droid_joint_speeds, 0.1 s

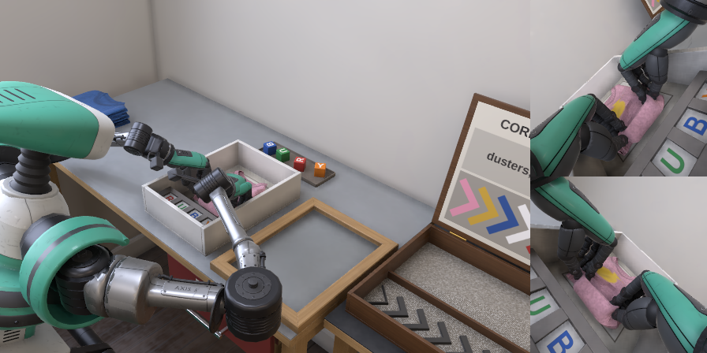R joints 110 60 -86 127 -122 55 -127, 549 -77 31, 15 17 -97, 88 42 21, 0, tips 12 42 125, 24 53 126, 4 48 126, -13 47 121, -28 49 109. L joints 85 41 -61 126 44 -76 54, 541 11 33, 15 -16 -97, -90 38 -21, 0, tips 16 -37 123, 22 -50 126, 4 -47 125, -13 -47 122, -28 -49 109. Torso joints 88. Base. Camera -164 -936 873, 58 59 -56, 72 -69 2

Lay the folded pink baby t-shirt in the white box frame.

[0.01, -0.01, 0.00, 0.01, -0.04, 0.03, 0.01, 1.00, 0.000, 0.000, 0.000, 0.000, 0.000, 0.000, 0.000, 0.000, 0.000, 0.000, 0.000, 0.000, 0.000, 0.000, 0.000, -0.02, 0.02, 0.02, 0.00, 0.01, 0.04, -0.01, 0.99, 0.000, 0.000, 0.000, 0.000, 0.000, 0.000, 0.000, 0.000, 0.000, 0.000, 0.000, 0.000, 0.000, 0.000, 0.000, 0.000, 0.000, 0.000, 0.00]
